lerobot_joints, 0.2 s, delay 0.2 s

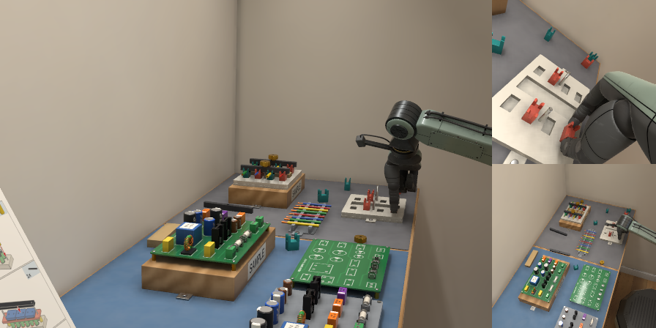R joints 5 -7 110 -38 -98 79, 422 -152 885, 0 0 -100, -2 -100 0, 9, tips 19 36 148, 21 74 150, 8 54 76, -14 52 68. Torso joints 769. Base. Camera 300 1483 1320, 29 -93 -21, -95 -31 2
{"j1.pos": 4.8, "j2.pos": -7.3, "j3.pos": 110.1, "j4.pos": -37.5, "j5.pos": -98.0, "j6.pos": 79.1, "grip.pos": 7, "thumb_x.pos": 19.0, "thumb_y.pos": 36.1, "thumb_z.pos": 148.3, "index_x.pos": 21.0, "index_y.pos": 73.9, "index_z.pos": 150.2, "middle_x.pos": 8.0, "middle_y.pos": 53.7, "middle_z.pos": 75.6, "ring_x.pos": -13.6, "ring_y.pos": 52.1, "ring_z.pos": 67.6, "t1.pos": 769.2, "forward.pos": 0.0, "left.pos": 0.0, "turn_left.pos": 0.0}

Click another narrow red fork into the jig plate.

{"j1.pos": 4.9, "j2.pos": -7.3, "j3.pos": 110.0, "j4.pos": -37.4, "j5.pos": -98.0, "j6.pos": 79.0, "grip.pos": 0, "thumb_x.pos": 20.2, "thumb_y.pos": 46.1, "thumb_z.pos": 145.3, "index_x.pos": 23.1, "index_y.pos": 63.8, "index_z.pos": 147.2, "middle_x.pos": 8.0, "middle_y.pos": 53.8, "middle_z.pos": 75.5, "ring_x.pos": -13.6, "ring_y.pos": 52.2, "ring_z.pos": 67.6, "t1.pos": 769.6, "forward.pos": 0.1, "left.pos": 0.0, "turn_left.pos": 0.0}
